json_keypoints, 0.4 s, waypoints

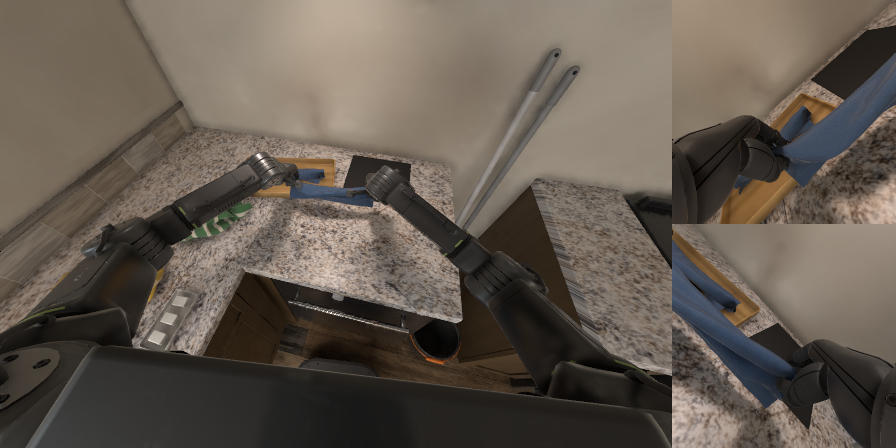R 622 -49 1014, 13 1 -99, 99 3 13, 0, tips 16 44 99, 21 51 106, 3 47 105, -10 42 102, -23 45 92. L 640 199 1015, 12 -1 -99, -99 7 -12, 0, tips 11 -45 100, 20 -51 106, 2 -52 107, -11 -42 102, -23 -44 91. Base. Head 6 54. Camera 128 8 1541, 58 6 -81, 10 -100 0
{"right": {"points": [606.4, -50.2, 1132.9, 611.9, -49.3, 1012.6, 631.7, -48.6, 1015.2], "thumb": [15.7, 44.1, 99.3], "index": [21.0, 51.4, 106.2], "middle": [3.3, 47.5, 104.8], "ring": [-10.1, 42.3, 101.8], "little": [-23.1, 44.7, 92.0]}, "left": {"points": [625.5, 200.3, 1133.6, 630.4, 199.9, 1013.3, 650.2, 198.4, 1015.7], "thumb": [11.4, -44.5, 99.8], "index": [20.2, -50.9, 106.4], "middle": [2.4, -51.6, 106.9], "ring": [-10.8, -41.7, 101.9], "little": [-22.9, -43.7, 91.3]}, "base": [0.0, 0.0, 0.000], "head": [0.100, 0.948]}

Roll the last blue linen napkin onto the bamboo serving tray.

{"right": {"points": [606.4, -50.7, 1133.0, 611.9, -49.8, 1012.7, 631.8, -49.1, 1015.3], "thumb": [17.0, 63.1, 87.1], "index": [16.4, 29.5, 96.3], "middle": [3.9, 39.2, 100.5], "ring": [-10.2, 42.2, 101.8], "little": [-23.1, 44.6, 92.0]}, "left": {"points": [625.6, 200.5, 1133.7, 630.4, 200.1, 1013.4, 650.2, 198.6, 1015.9], "thumb": [17.0, -65.2, 86.4], "index": [16.2, -28.2, 96.1], "middle": [4.2, -37.7, 100.6], "ring": [-10.8, -41.6, 102.0], "little": [-22.9, -43.6, 91.3]}, "base": [6.5, 6.4, 0.013]}
